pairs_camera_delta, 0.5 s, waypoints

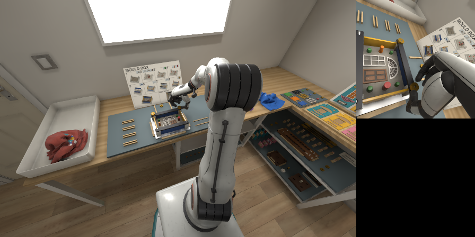R 7 -76 865, 1 67 74, -93 -27 25, 15, tips 24 41 155, 24 93 157, 9 61 106, -14 57 94, -30 56 84. Base. Camera 669, 0 -68 -74

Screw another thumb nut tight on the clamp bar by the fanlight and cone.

position x=-2 y=+2 z=+0 rotation rx=-0.9 ry=-36.2 rz=-39.0 grip=-8 thumb thumb_x=+1 thumb_y=+6 thumb_z=-2 index index_x=+1 index_y=-7 index_z=-2 middle middle_x=+0 middle_y=+0 middle_z=-5 ring ring_x=+0 ring_y=+0 ring_z=-4 little little_x=+1 little_y=+0 little_z=-3 | base forward=+0 left=+0 turn_left=+0.0
